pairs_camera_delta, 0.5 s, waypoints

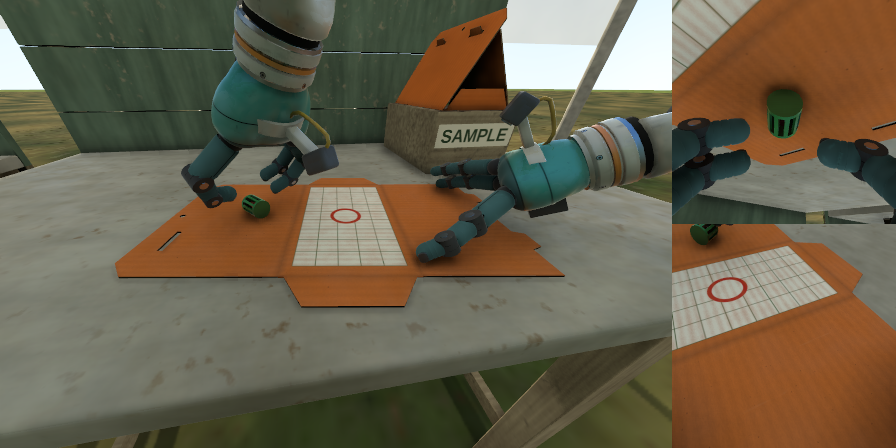R 119 -22 301, -77 25 59, 42 -52 75, 126, tips 0 -102 126, 12 102 129, -12 102 129. L -108 -41 282, -41 54 74, -65 40 -65, 42, tips 0 30 129, 12 -29 131, -12 -29 131. Base. Head 0 32. Camera 966, 0 -85 -52

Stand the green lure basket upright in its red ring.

R: position x=+0 y=+1 z=+0 rotation rx=+0.0 ry=-0.1 rz=+0.0 thumb thumb_x=+0 thumb_y=-2 thumb_z=-1 index index_x=+0 index_y=+0 index_z=+0 middle middle_x=+0 middle_y=+2 middle_z=-2 | L: position x=+2 y=+21 z=+14 rotation rx=+1.0 ry=-0.1 rz=+1.1 grip=+1 thumb thumb_x=+0 thumb_y=+0 thumb_z=+0 index index_x=+0 index_y=+0 index_z=+0 middle middle_x=+0 middle_y=+0 middle_z=+0 | base forward=+0 left=+0 turn_left=+0.0
